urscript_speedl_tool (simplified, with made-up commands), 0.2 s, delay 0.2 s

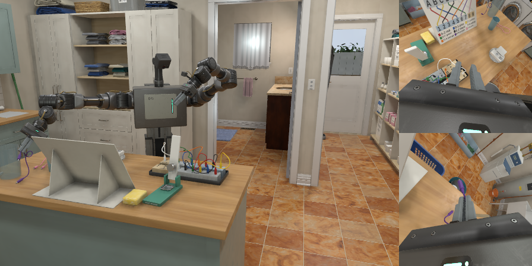R -838 451 1437, -36 66 -66, -65 -68 -34, 3. L -125 266 1662, -68 68 -30, -41 0 91, 22. Base. Camera 631, 0 25 97, 100 0 0

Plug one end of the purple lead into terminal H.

right: speedl(in_tool([-0.024, 0.082, -0.029, -0.31, -0.06, -1.72]), a=5)
right: rq_move(244)
left: speedl(in_tool([0.000, 0.000, 0.000, 0.00, 0.00, 0.00]), a=5)
left: rq_move(205)
set_base([0.000, 0.000, 0.00])
